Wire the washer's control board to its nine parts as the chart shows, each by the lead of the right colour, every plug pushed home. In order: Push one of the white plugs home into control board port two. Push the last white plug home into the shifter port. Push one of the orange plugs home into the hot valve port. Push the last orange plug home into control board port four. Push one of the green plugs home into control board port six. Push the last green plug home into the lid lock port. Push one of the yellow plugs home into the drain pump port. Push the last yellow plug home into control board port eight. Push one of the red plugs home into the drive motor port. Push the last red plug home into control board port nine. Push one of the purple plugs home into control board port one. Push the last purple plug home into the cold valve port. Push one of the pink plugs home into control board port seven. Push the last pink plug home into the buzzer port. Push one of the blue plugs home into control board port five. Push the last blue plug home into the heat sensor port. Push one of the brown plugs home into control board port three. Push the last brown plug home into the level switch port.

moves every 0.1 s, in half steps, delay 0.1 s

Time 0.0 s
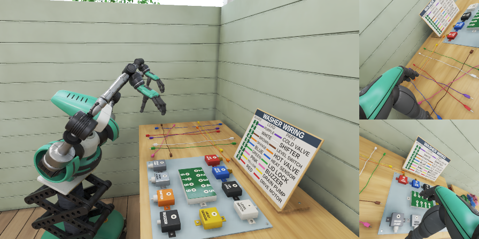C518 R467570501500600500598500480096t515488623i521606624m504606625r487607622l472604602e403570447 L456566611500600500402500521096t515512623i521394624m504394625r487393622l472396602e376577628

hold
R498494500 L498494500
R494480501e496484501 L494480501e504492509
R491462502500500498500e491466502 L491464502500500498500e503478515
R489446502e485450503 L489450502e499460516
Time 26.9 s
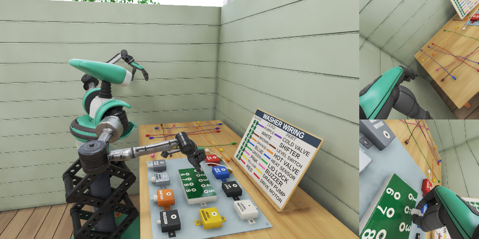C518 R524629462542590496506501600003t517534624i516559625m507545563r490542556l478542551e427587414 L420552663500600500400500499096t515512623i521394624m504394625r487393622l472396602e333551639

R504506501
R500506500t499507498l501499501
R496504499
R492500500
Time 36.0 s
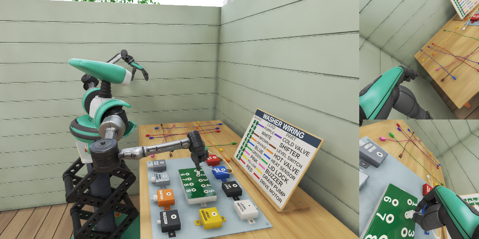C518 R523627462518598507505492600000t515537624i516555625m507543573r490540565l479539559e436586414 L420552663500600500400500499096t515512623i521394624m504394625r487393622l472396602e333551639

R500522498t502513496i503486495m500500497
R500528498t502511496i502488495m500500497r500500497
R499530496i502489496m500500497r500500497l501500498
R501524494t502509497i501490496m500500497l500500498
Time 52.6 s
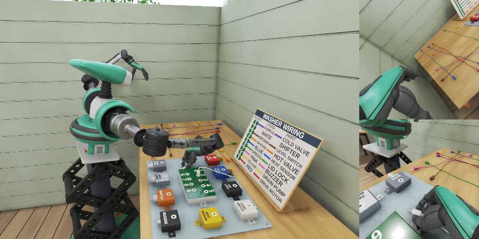C518 R507641486455585472447500585003t515534625i515560626m506544574r490540566l479539559e478583435 L420552663500600500400500499096t515512623i521394624m504394625r487393622l472396602e333551639

Rt501506498i501494498r500500499
Rt501511496i502489496m500500497r500500497l500500497
Rt501509497i501492497l501500497
Rt501507498i501494498m500500497r500500497
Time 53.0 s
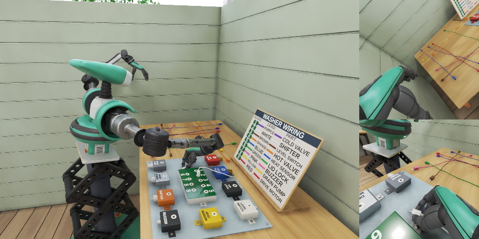C518 R507641486455585472447500585002t515534625i516559626m506544572r490540564l479539557e478583435 L420552663500600500400500499096t515512623i521394624m504394625r487393622l472396602e333551639

R500496500m500500497r500500497l501501498
R500492500m500500497l500500498
R500486500m500500497r500500497l500500498
R500480500
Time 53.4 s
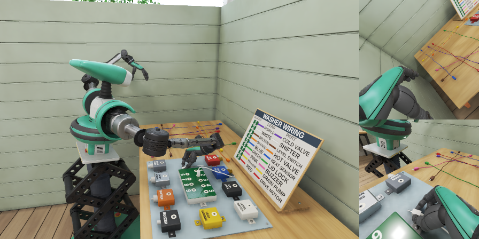C518 R507640486455585472447500585002t515534625i516559626m506544569r491540561l479540555e478582435 L420552663500600500400500499096t515512623i521394624m504394625r487393622l472396602e333551639

R504470501500500498500m500500497r500501498l500501498
R508460502503500496500
R512450502506500493500
R516446503506500489500r499501499
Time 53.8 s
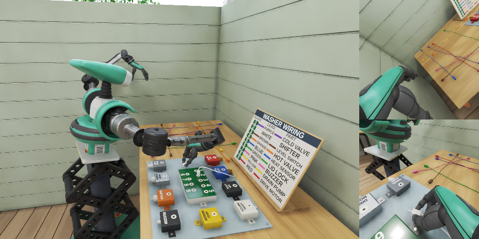C518 R509632486457587474447500585002t515534625i516559626m507544566r491541559l479540553e477581434 L420552663500600500400500499096t515512623i521394624m504394625r487393622l472396602e333551639

R518446502507500487500
R520448502506500489500
R516460503506500493500
R510474502503500495500
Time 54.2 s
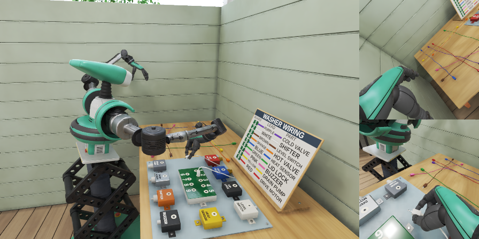C518 R513623487464591478447500585002t515534625i516559626m507544566r490541558l479541553e477580434 L420552663500600500400500499096t515512623i521394624m504394625r487393622l472396602e333551639

R504488501
hold
hold
hold
R506496501502504500500
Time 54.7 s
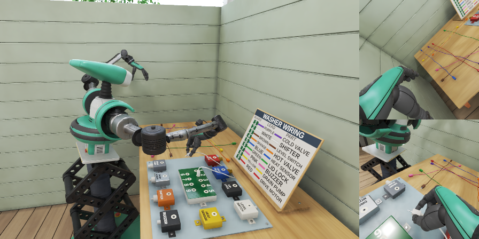C518 R513621487465591478447500585002t515534625i516559626m507544566r490541558l478541553e477580434 L420552663500600500400500499096t515512623i521394624m504394625r487393622l472396602e333551639

R514490503502508498500
R524480505503514495500
R533474507504520493500
R545464509504528491500
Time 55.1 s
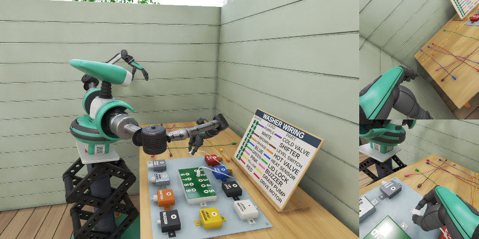C518 R518618488466593483455500589002t515534625i516559626m507544566r490541558l478541553e477579434 L420552663500600500400500499096t515512623i521394624m504394625r487393622l472396602e333551639

R555458511504532489500
R561456512505536487500
R565458513505538487500t500508497i501492497m500500499r500501499
R567462512503538486500t501509497i502491497m500501498l500501499
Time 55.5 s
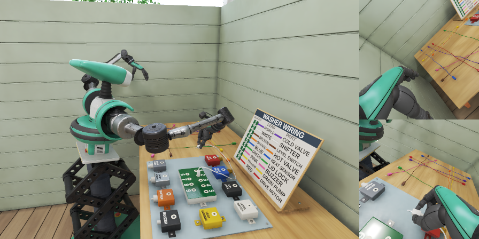C518 R530610492471595494478499598002t515534624i516559626m507544566r490541558l478541553e479578436 L420552663500600500400500499096t515512623i521394624m504394625r487393622l472396602e333551639

R569464510501538486500t501511496i502489496r500501498
R573468511501538484500t501512496i502488496m500501498l500501499
R576472509499538484500t502513496i502487495r500501499
R576478505499538485500t502514496i502486495r500501499l500500499e515488517
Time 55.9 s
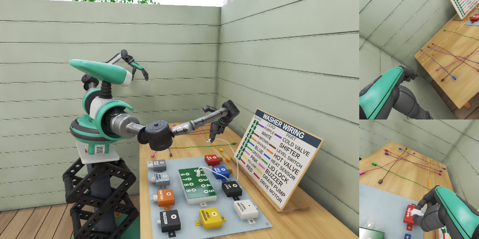C518 R545603494480598501505500600002t515535624i516559625m507545563r490542556l478542552e482577439 L420552663500600500400500499096t515512623i521394624m504394625r487393622l472396602e333552639

R577480504497538485500e513484517
R577482502497538485500
R576484499495538485500
R576488497495538485500
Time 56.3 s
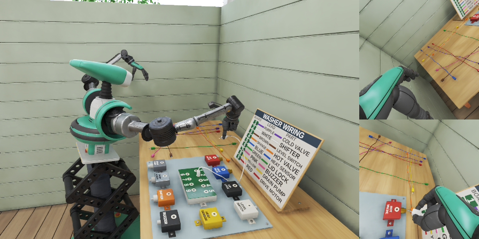C518 R561600495489599504531500595002t515535624i516558625m507545563r490543556l478542551e485574444 L420552663500600500400500499096t515512623i521394624m504394625r487393622l472396602e333552639

R573490494495536485500
R562492494494530489500
R552494496494524491500
R537498497495518493500
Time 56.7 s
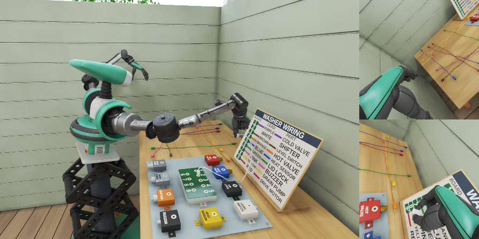C518 R574598494497600502550500586002t515535624i516558625m507545563r490543556l478542551e489572449 L420552663500600500400500499096t515512623i521394624m504394625r487393622l472396602e333552639

R525498497497512495500
R513498498499506496500t502512496i502488496
Rt501507498i501493498
Rt501506498i500494498r500500501l501500501
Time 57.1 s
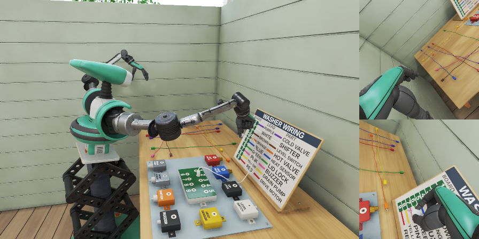C518 R577598494500600501555499583002t515535624i516559626m507545563r490543556l478542551e489572450 L420552663500600500400500499096t515512623i521394624m504394625r487393622l472396602e333552639

Rm500499501
Rr500499501
Rm500499502r500499501
hold
R492492490498498500500
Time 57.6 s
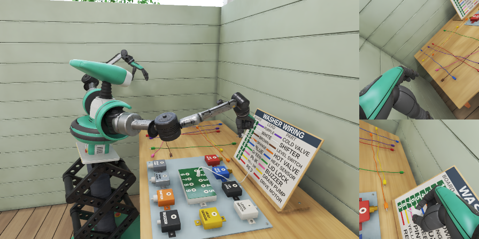C518 R577598494500600501555499583002t515534624i516559625m507544565r490542557l478542552e489572450 L420552663500600500400500499096t515512623i521394624m504394625r487393622l472396602e333552639

R484480480496494497500
R469458461495486495500
R454440444494478491500
R444428427494472489500i501493498l500499501
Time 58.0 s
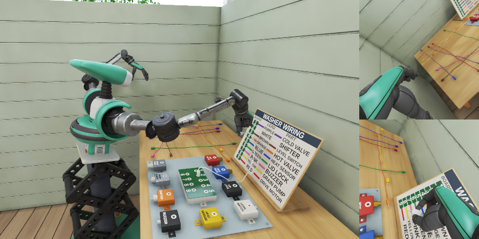C518 R572591487504600497548500588002t515534624i516559625m507544565r490542557l478542552e486571445 L421552663500600500400500499096t515512623i521394624m504394625r487393622l472396602e333552639

R437420420495470487500t501508498i501491497m500500499
R435416417495470487500t501510497i502490496m500501499r500501499l500500499
R433416417495468487500t501511497i502488496m500501498
R433422419495468487500t501513496i502488496
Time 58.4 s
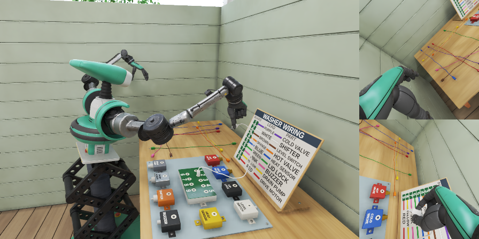C518 R560574470515599496529499596002t515534624i516558625m507545564r490543557l478541551e480570438 L420552663500600500400500499096t515512623i521394624m504394625r487393622l472396602e333552639

R431428418495468487500t502514495i502487495
R426452424496470489500r499500499
R416480430498468489500t502514496
R407518436500468492500
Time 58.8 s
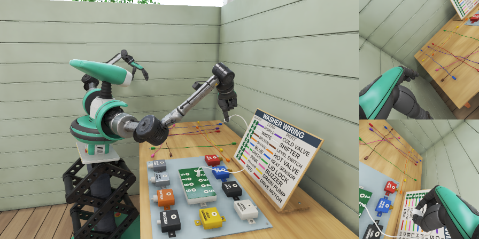C518 R546564455526597498507500600002t515535624i516558625m507545563r490543556l478541551e473571431 L420552663500600500400500499096t515512623i521394624m504394625r487393622l472396602e333552639

R401546443499468494500
R397564446499470494500e412558443 Le498500500
R394568450501468494500e408560452
R394570450503468495500e398548459 Le500498500
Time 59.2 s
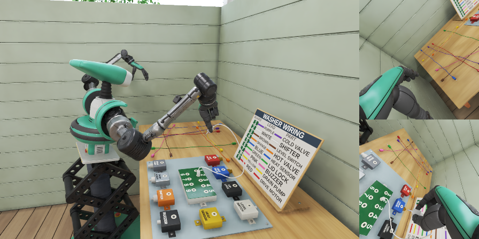C518 R526575444531595504486501599002t515535624i516558625m507545563r489543556l478541551e456582420 L420552663500600500400500499096t515512623i521394624m504394625r487393622l472396602e333551639

R396572450501468496500e383524464 Le500500500
R394570448501468496500e369502471
R394566448503468496500e369484481
R394566448503468495500e373470492
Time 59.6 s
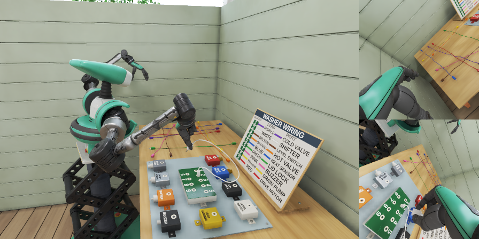C518 R505589433533594512465501594002t515535624i516558625m507545563r489543556l478541551e431585414 L420552663500600500400500499096t515512623i521394624m504394625r487393622l472396602e333551639

R398568450503468495500e385478503
R416574460503468495500e417492507
R444582476505468497500e447494508
R478590496502470498500e473484505
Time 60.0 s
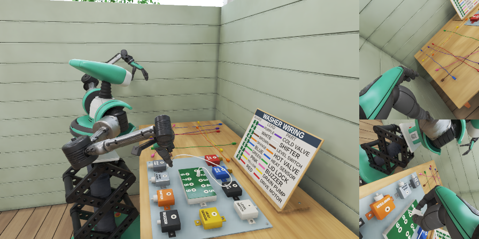C518 R488604426534592521445501584002t515535624i516558625m507545563r489543556l478541551e413582415 L420552663500600500400500499096t515512623i521394624m504394625r487393622l472396602e333551639

R506594509502476498500e500488500
R518586514502482498500e511500498
R514572511500488498500e517510497
R507550506
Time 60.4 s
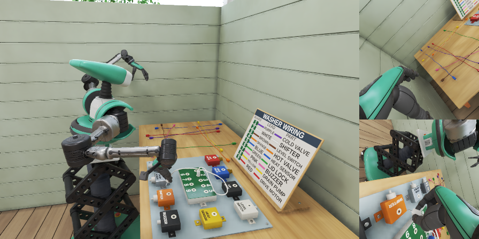C518 R490621428532591528435500576002t515535624i516558625m507545563r489543556l478541551e414582415 L421552663500600500400500499096t515512623i521394624m504394625r487393622l472396602e333551639

R502532502
R500514500500500500500t501512496i502488496
Rt501508498i501493498m500500499l500501500
Rt501506498i501495498m499500500
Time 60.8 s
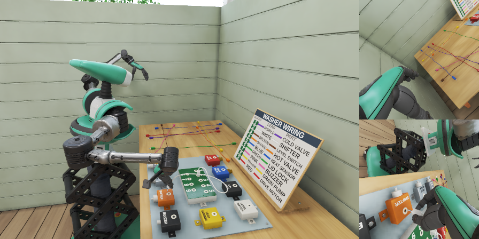C518 R490626428532591528434500575002t515535624i516559625m507545563r489543556l478542551e414583415 L420552663500600500400500499096t515512623i521394624m504394625r487393622l472396602e333551639

Ri501494498m500500501r500500501l501500501
hold
R500500500m500499502
R502508502503500496500
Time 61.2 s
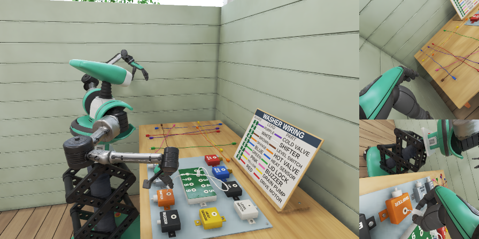C518 R490626429532591528434500575003t515534624i516559625m507545564r490543557l478541552e414583415 L420552663500600500400500499096t515512623i521394624m504394625r487393622l472396602e333551639

R503518505508500489500
R503520507508500489500
R503514505505500495500
R503508505
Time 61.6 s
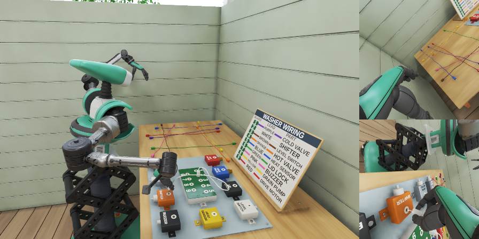C518 R491629430536588532434500575002t515534624i516559625m506544565r490543557l478541552e413585415 L420552663500600500400500499096t515512623i521394624m504394625r487393622l472396602e333551639

R501506504
R501506506
R501506506
R501506504
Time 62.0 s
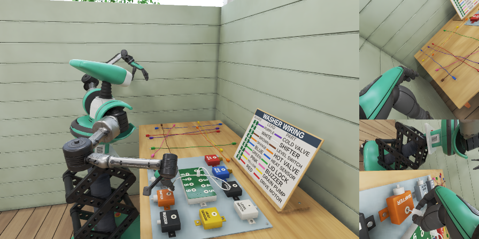C518 R491630431536588532434500575002t515534624i516559625m506544565r490543557l478541552e413585415 L420552663500600500400500499096t515512623i521394624m504394625r487393622l472396602e333551639

R502506502
R498504498
R497500495
R493498493
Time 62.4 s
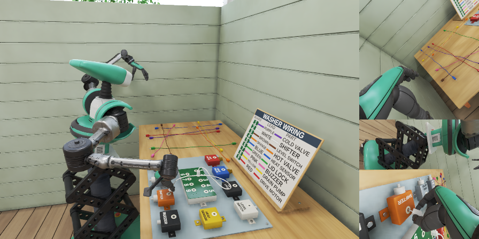C518 R491631431536588532434500575002t515534624i516559625m506544565r490543557l478541552e413586415 L420552663500600500400500499096t515512623i521394624m504394625r487393622l472396602e333551639

R493498494
R493498494
R493498493
R493500493
